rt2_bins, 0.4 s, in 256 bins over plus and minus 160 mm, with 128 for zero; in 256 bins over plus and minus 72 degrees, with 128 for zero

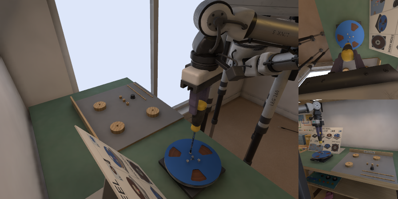R 684 -16 237, 0 0 -100, 98 -18 0, 31. Camera 1074 124 520, -66 -52 -55, -61 79 -1

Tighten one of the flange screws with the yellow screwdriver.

0 128 128 123 128 128 147 205
